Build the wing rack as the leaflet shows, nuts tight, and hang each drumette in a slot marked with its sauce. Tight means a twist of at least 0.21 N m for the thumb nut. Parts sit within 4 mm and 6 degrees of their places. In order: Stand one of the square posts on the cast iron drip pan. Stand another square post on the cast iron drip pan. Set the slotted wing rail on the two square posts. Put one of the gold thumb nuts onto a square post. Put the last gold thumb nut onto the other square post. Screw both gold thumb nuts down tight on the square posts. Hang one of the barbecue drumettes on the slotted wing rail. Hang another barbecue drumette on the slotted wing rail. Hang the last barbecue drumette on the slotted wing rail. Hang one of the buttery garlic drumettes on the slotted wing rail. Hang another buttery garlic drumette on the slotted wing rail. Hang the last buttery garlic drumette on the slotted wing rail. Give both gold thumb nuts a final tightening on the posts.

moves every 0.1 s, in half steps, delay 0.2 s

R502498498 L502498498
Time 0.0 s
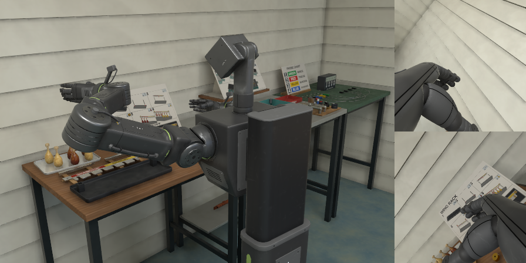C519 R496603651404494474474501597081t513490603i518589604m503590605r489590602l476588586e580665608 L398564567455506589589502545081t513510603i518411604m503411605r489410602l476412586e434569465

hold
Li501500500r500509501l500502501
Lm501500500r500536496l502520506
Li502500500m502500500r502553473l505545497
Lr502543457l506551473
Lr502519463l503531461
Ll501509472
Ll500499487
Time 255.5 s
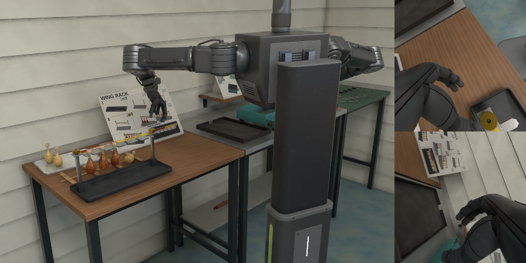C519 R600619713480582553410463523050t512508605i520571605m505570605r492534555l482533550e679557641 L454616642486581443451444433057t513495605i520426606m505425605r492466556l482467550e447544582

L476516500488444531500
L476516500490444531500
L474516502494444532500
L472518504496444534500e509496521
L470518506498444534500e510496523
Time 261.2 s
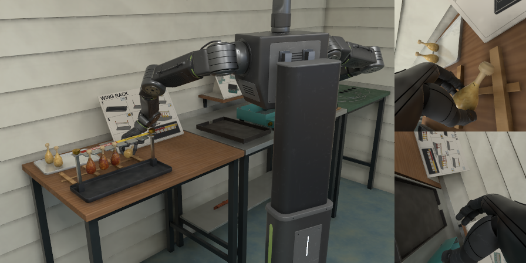C519 R600619713480582553410463523050t512508605i520571605m505570605r492534555l482533550e679557641 L421652646494594467598500482031t514481606i519437607m503437607r492466556l483467550e458563598

hold
hold
hold
L523500512508502495500
L548502527519502487500
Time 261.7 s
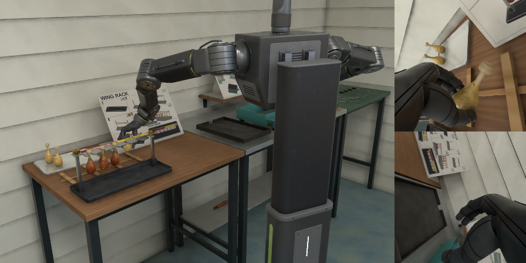C519 R600619714480582553410463523050t512508605i520571605m505570605r492534555l482533550e679557641 L421648647494594466598500483031t514481606i519437607m503437607r492466556l483467550e457560597

L569504541527504482500
L581504548534504478500
L587506548536504478500e496498496
L591506547538502477500e496500494
L593506541542498477500e495504490
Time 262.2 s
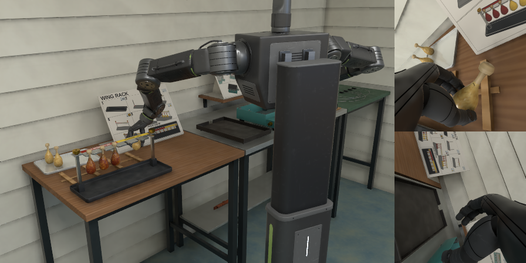C519 R600619713480582553410463523050t512508605i520571605m505570605r492534555l482533550e679557641 L434650655504598483598493480031t514481606i519437607m503437607r492466556l483467550e456559595

L594506531546496477500e491510479
L593506515548492479500e488516469
L590506498549486481500e487522461
L584504480549482483500e487528457
L577502465547478485500e488534447
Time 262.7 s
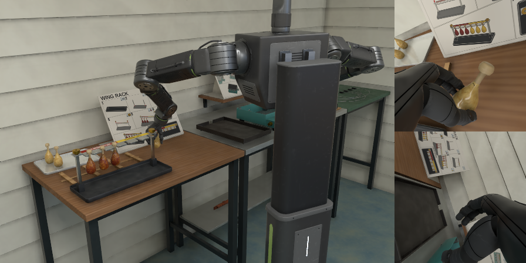C519 R600619714480582553410463523050t512508605i520571605m505570605r492534555l482533550e679557641 L457651664520596520596484479031t514481606i519437607m503437607r492466556l483467550e453562590

L570502453547474487500e491548433
L562502444545472489500e497562424
L555500438545470491500e506570420
L547498435543472493500e516578409
L533496434538474499500e527584396
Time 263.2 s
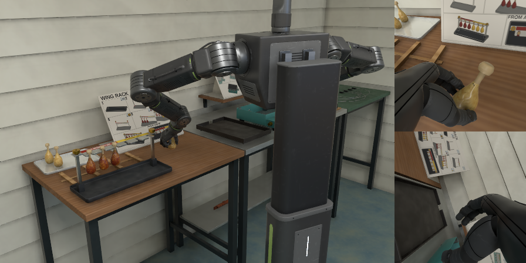C519 R600619713480582553410463523050t512508605i520571605m505570605r492534555l482533550e679557641 L471651656521582553598481490031t514481606i519437607m503437607r492466556l483467550e452573575

L519494433532476502500e538584386
L505492430528478506500e544574383
L495490427528478508500e553564381
L486488421525478512500e561552378
L476486416525478516500e571542375
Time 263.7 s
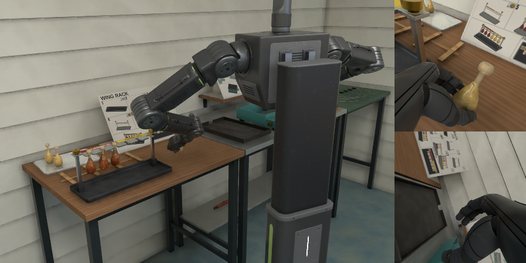C519 R600619713480582553410463523050t512508605i520571605m505570605r492534555l482533550e679557641 L477649643510565575598481504031t514481606i519437607m503437607r492466556l483467550e460590551

L466484409523478520500e579532371
L459482405520480524500e593526370
L453480402520478525500e613522372
L451480404518478525500e639520382
L444484418516480523500e651524410
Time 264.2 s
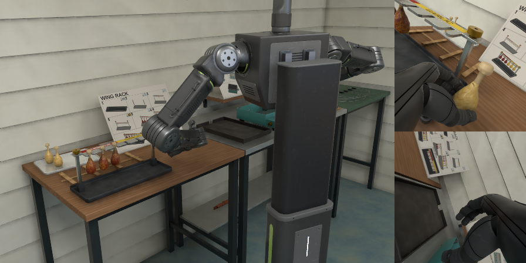C519 R600619713480582553410463523050t512508605i520571605m505570605r492534555l482533550e679557641 L470644625490550586598492516031t514481606i519437607m503437607r492466556l483467550e478596522

L438490437515482521500e646528446
L442498470509486515500e611534488
L452504499e569534515
L469504510
hold
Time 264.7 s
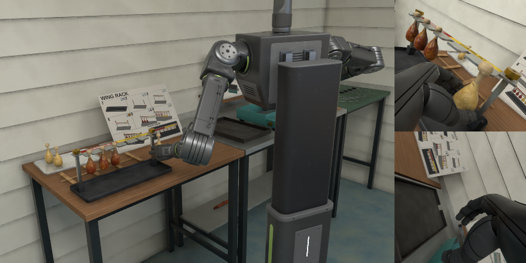C519 R600619713480582554410463523050t512508605i520571605m505570605r492534555l482533550e679557641 L456641612473538589596503528031t514481606i519437607m503437607r492466556l483467550e504602512

hold
hold
hold
L492502505e505508510
L483502513e507514517
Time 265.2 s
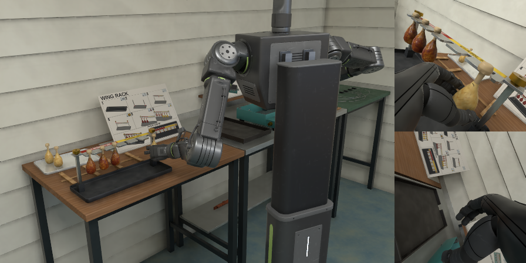C519 R600619713480582554410463523050t512508605i520571605m505570605r492534555l482533550e679557641 L454641613472538588596504529031t514481606i519437607m503437607r492466556l483467550e505604513

L479502517e508516523
L481500519e506516523
L481500519e506514525
L481500519e504516524
L483502515e508514523
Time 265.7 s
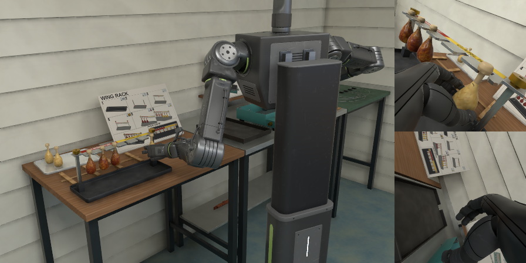C519 R600619713480582553410463523050t512508605i520571605m505570605r492534555l482533550e679557641 L451642617472538588596504529031t514481606i519437607m503437607r492466556l483467550e507607518

L487504511e511514519
Le509508513
hold
L500500498
hold
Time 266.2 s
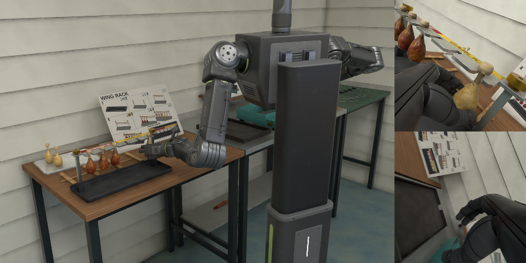C519 R600619713480582553410463523050t512508605i520571605m505570605r492534555l482533550e679557641 L448642620472538588596504529031t514481606i519437607m503437607r492466556l483467550e508609521

hold
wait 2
Lt499498499i500503500m500504499
Lt501500500i500501500m500501500e510504503
Lt500501500i500499500m500499500
Li500498500m500498500
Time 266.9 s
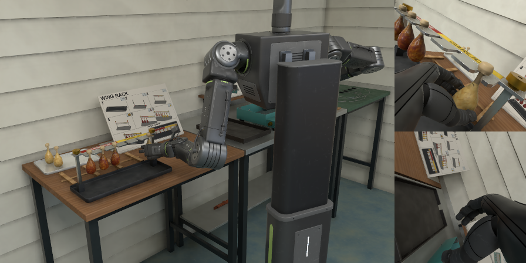C519 R600619713480582553410463523050t512508605i520571605m505570605r492534555l482533550e679557641 L448643620472538588596504529033t514483606i519437607m503437607r492466556l483467550e509609521

Lt500501500i500497500m500497500
Lt500502500i500497500m500497500
Lt499508499i500494499m501493499
Lt499511499i500491499m502490499
Lt499510499i501491499m502490499
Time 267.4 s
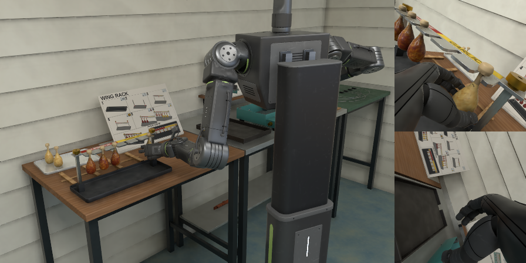C519 R600619713480582553410463523050t512508605i520571605m505570605r492534555l482533550e679557641 L448642620472538588596504529039t514485606i519433607m503433607r492466556l483467550e510610522

Li501496499m501496499
Lm501501499
Le514504505
hold
L500498496e524506508
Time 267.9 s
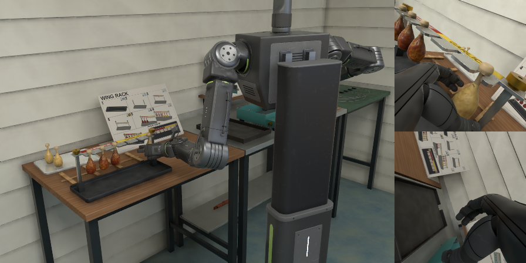C519 R600619713480582553410463523050t512508605i520571605m505570605r492534555l482533550e679557641 L448643620472538588596504529059t513496605i520425605m505425605r492466556l483467550e510610522

Le524506508
hold
L503494484
L511484461
L518470439
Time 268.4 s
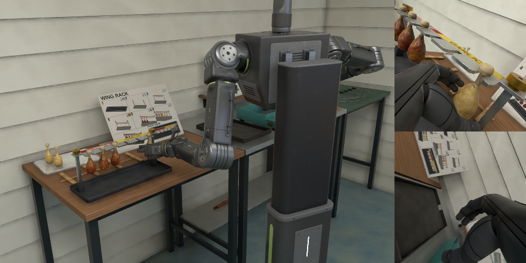C519 R600619713480582553410463523050t512508605i520571605m505570605r492534555l482533550e679557641 L448642620472538588596504529058t513496605i520425605m505425605r492466556l483467550e514611522

L523454425
L519430435502500502500e529458436
L511402461e508462448
L503384484e477466458
L500378496e454466465
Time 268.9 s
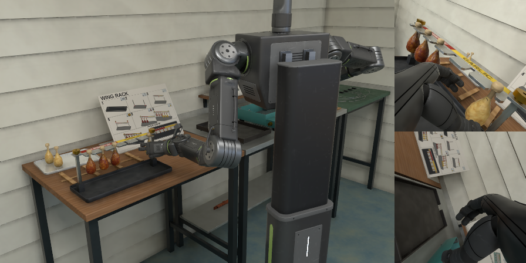C519 R600619713480582554410463523050t512508605i520571605m505570605r492534555l482533550e679557641 L452630607472537588596504529058t513496605i520425605m505425605r492466556l483467550e519602509

L498392500e450470474
L500416500e459478485
L500446500
hold
L500490500
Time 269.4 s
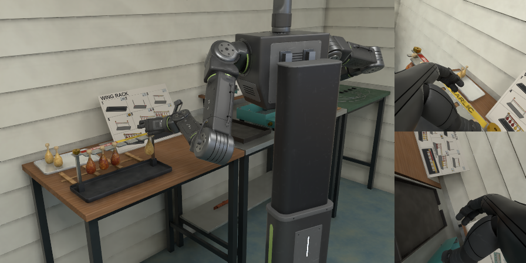C519 R600619713480582554410463523050t512508605i520571605m505570605r492534555l482533550e679557641 L452609606472538588596504529058t513496605i520425605m505425605r492466556l483467550e510596503

hold
hold
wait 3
L498500496
hold
L498500498
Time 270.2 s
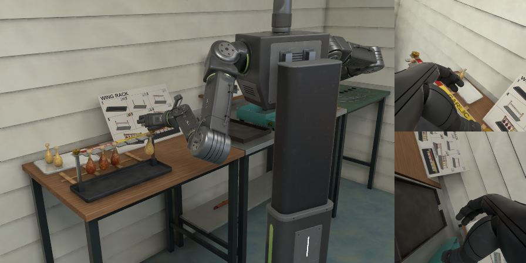C519 R600619713480582554410463523050t512508605i520571605m505570605r492534555l482533550e679557641 L452607607471537588596504529058t513496605i520425605m505425605r492466556l483467550e509596503

hold
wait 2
B500503499
B500511496
B499523491
B499535487
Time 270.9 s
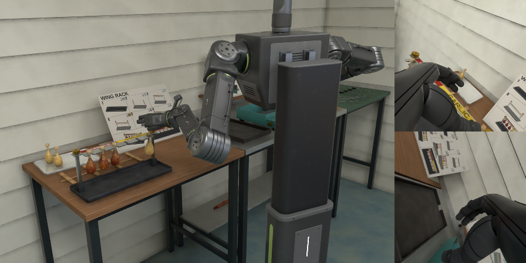C519 R600619713480582553410463523050t512508605i520571605m505570605r492534555l482533550e678557640 L452607607472537588596505529058t513496605i520425605m505425605r492466556l483467550e507596503

B499545483
B499553480
B499559478
B499561477
B499561477
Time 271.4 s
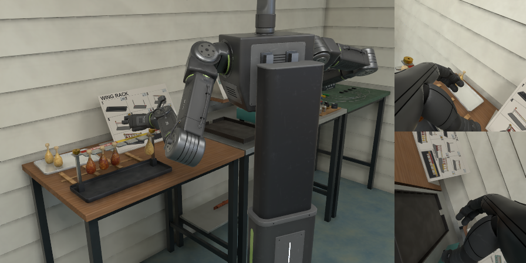C519 R585619700484582555412463529050t512508605i520571605m505570605r492534555l482533550e659557623 L430607604478537590597504522058t513496605i520425605m505425605r492466556l483467550e480596497

B499559478
B499554479
B500546482
B500537486
B499526490
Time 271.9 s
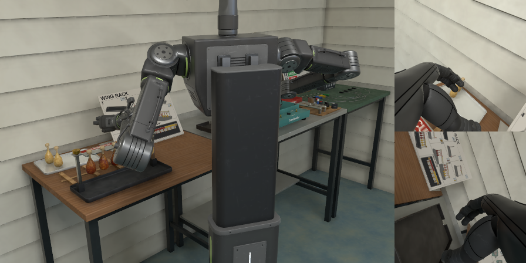C519 R570619688488582556414463536050t512508605i520571605m505570605r492534555l482533550e636557604 L407607604485537592599504515058t513496605i520425605m505425605r492466556l483467550e447596494

B499514495
hold
hold
hold
hold
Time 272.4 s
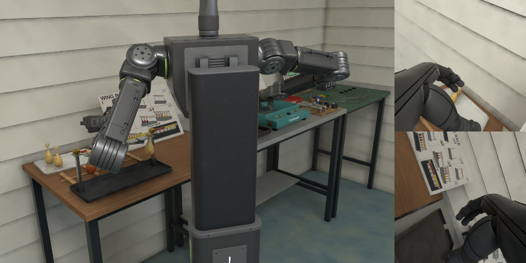C519 R565619684490582556415463538050t512508605i520571605m505570605r492534555l482533550e630557600 L401607604487537592599504512058t513496605i520425605m505425605r492466556l483467550e439596493

hold
hold
hold
hold
hold
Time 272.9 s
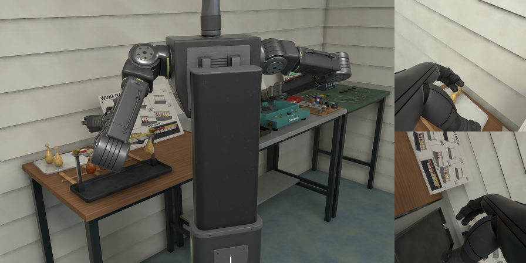C519 R564619684490582556415463538050t512508605i520571605m505570605r492534555l482533550e630557600 L400607604487537592599504512058t513496605i520425605m505425605r492466556l483467550e439596493

Li500499501m500501500
Lt499503500i498496501m499510498
Lt500508500i496491500m499528485
Lt500512499i494489499m500533469
Lt500511498i495491498m501525466
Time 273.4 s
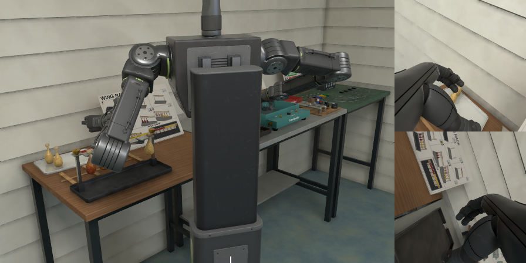C519 R565619684489582556415463538050t512508605i520571605m505570605r492534555l482533550e630557600 L401607605487537592599504512058t513498605i519422606m505433604r492466556l483467550e439596493

Lm501510477
hold
Lt500501500m500501495
Lm500500496
hold
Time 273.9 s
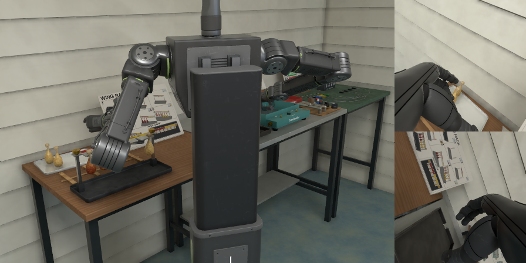C519 R565619684489582556415463538050t512508605i520571605m505570605r492534555l482533550e630557600 L401607605487537592599504512061t513511603i513411604m505463566r492466556l483467550e439596493

hold
L494508504492502505500t500495501i499510501
L485518509481506513500t500489501i499515501
L475532516466510522500t500487501i500514501
L469542520456514527500t500487500i500506500
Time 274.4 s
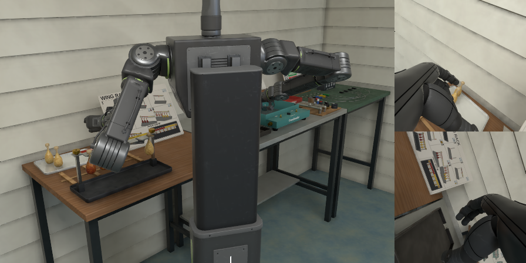C519 R565619684489582556415463538050t512508605i520571605m505570605r492534555l482533550e630557600 L399609606487543589599510510047t513503604i512424605m505463563r492466556l483467550e437596494

L464546526450518531500t500490500i500505500e405474535
L462546527448520532500t500495500i500504500e401470543
L460546527446520532500t500498500e402464549
L460542527446522532500t501492500i501509500m500500498r500500499e408462554
L458538529446524532500t500501500i500501500m500500499r499500500e412456558
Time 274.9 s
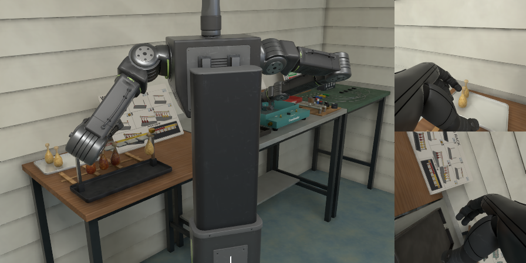C519 R564619684490582556415463538050t512508605i520571605m505570605r492534555l482533550e630557600 L391621611484571568593534487031t513491605i513431605m505463563r492466556l483467550e417591502

L458536529446526532500t499500500m500500501r499500500
L456532529446528530500t500502500m500500501r500500501l500500501
L456528527448528530500
L456522527448530530500
L456520527450534529500
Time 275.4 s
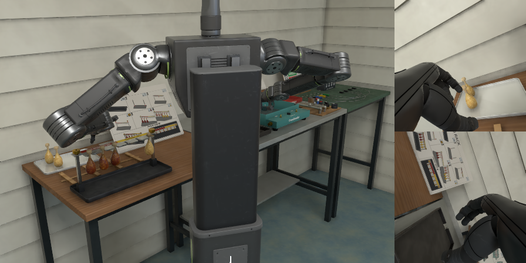C519 R564619685490582556415463538050t512508605i520571605m505570605r492534555l482533550e630557600 L381629618475589538577543452030t513490605i513432605m505463562r492466556l482467550e399581516

L454514529450536529500r500500499
L456510529452538529500
L456506531454538529500
L456502531456540527500
L456496533456542527500
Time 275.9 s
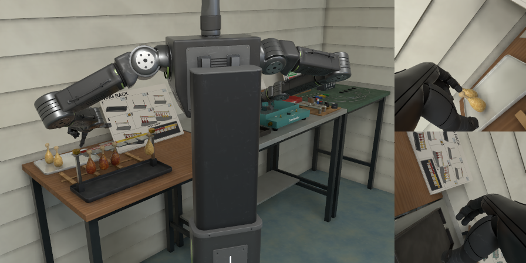C519 R564619685490582556415463538050t512508605i520571605m505570605r492534555l482533550e630557600 L371633623462591514552534421030t513490605i513432605m505463562r492466555l482467550e390573528

L456492533458546527500
L457488535462548527500
L457486535464548528500
L454494533470544526500
L450508527474538522500
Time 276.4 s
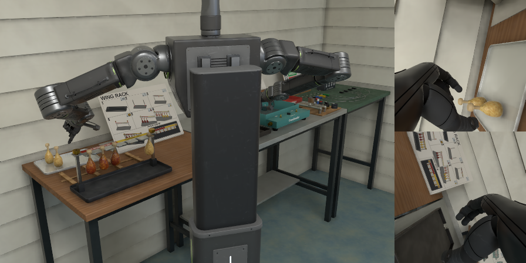C519 R564619685490582556415463538050t512508605i520571605m505570605r492534555l482533550e630557600 L360631631445584502515512402030t513490605i513432605m505463562r492467555l482467550e387569537

L449526516485524515500
L455536509491512507500
L472528502
L488514499
hold
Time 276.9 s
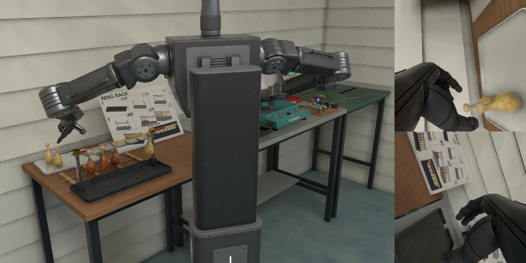C519 R564619685490582556415463538050t512508605i520571605m505570605r492534555l482533550e630557600 L349636636437578502496500400030t513490605i513432605m505463562r492467555l482467550e388572544

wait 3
L502498498
hold
L502498498
L502498498
hold
hold
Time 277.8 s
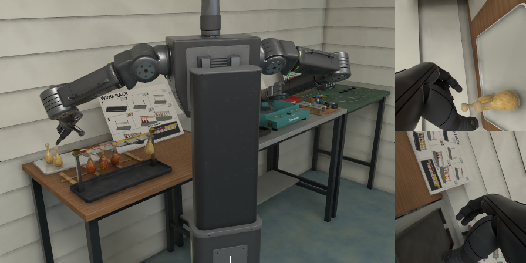C519 R564619684490582556415463538050t512508605i520571605m505570605r492534555l482533550e630557600 L349637635437578502496500400030t513490605i513432605m505463562r492467555l482467550e388572544

L494512500t500495500i500505500
L488526501
L482532501t500495500i500505500
L480530501t500496500i500505500
L482524499t500496500i500505500
L484518497t500496500i500505500
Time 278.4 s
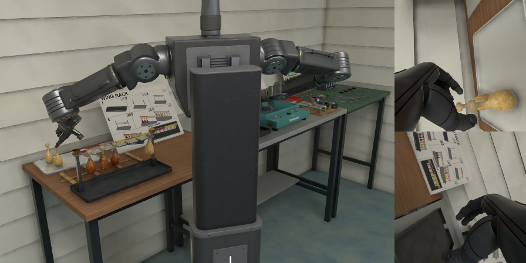C519 R564619685490582556415463538050t512508605i520571605m505570605r492534555l482533550e630557600 L346642636437578502496500400021t513485605i513438605m505463562r492467555l482467550e390575547

L492510497t499496500i500506500
Lt499495500i500506500
L500500498t500495500i500506500
Lt500495500i500506500
Lt500495500i501506500
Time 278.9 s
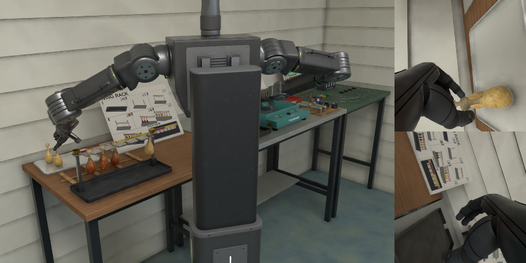C519 R564619684490582556415463538050t512508605i520571605m505570605r492534555l482533550e630557600 L344645636437578502496500400011t512478605i513446606m505463562r492467555l482467550e391577548

Lt500499500i500502500
Lt501494498i501506498m500500499l500500499
Lt501489497i502511496m500500497r500500498l500500498
Lt501485495i502514494
L502496498i502513495m500500497r500500497l501500498
L502482498t501484495i502514495m500500497l501500498
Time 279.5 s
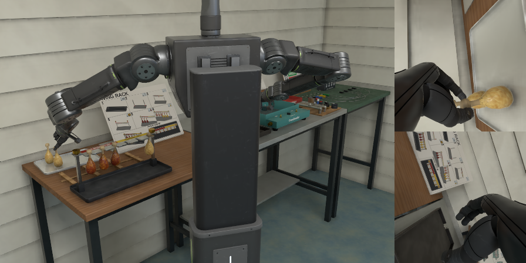C519 R564619685490582556415463538050t512508605i520571605m505570605r492534555l482533550e630557600 L344645636437578502496500400007t513476605i513450605m505463560r492467554l482467549e391577548

L500462498t502485495r500500498
L500444498m500500497r500500498l500500498
L500432498
L502438498m500500498r500500498l500500498
L502450498i503515494m500500498r500500498
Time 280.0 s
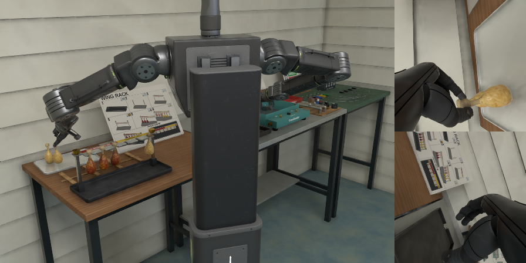C519 R564619685490582556415463538050t512508605i520571605m505570605r492534555l482533550e630557600 L344638636437578502496500400006t513475604i513450605m505463556r492467551l482467546e388572546

L502470498m500500498l500499498
Lm500500498r500499498
Lm500499498
hold
hold
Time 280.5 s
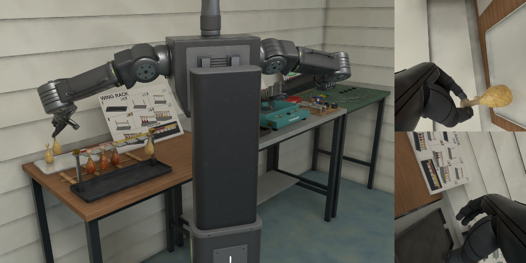C519 R564619685490582556415463538050t512508605i520571605m505570605r492534555l482533550e630557600 L344630636437578502496500400006t513475604i514450605m505463553r492466548l482466544e387568544

L516472499500512500500r500499500l500499499
L534442502502522500500
L552414504502534502500
L562402504502540502500r499499499
L572400499500548500500
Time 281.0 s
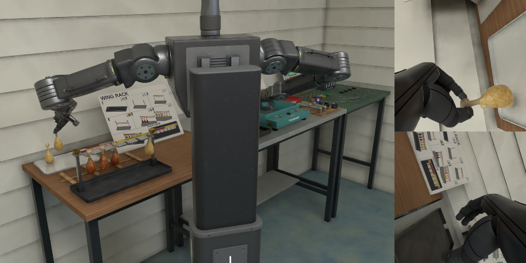C519 R564619685490582556415463538050t512508605i520571605m505570605r492534555l482533550e630557600 L350619637437577512482500402006t513475604i514450605m505462552r492465548l482465543e385561541

L581404494500552500500
L591416482500558500500
L596430473502560500500
L593450464502558500500
L585470462502552500500
